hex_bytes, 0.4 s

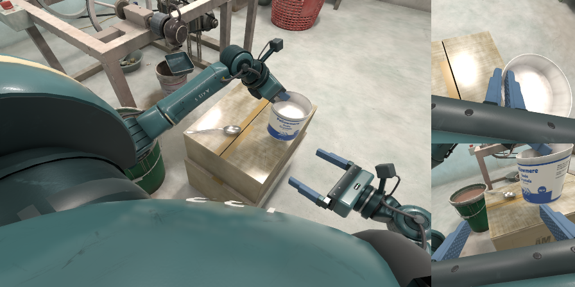R 228 456 270, -66 21 72, 74 0 67, 110. L 199 414 489, 73 65 21, 32 -5 -95, 7. Camera 962, 0 80 60, 100 0 0

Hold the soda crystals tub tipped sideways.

800800800800800800000655B026626E07F6908FFF
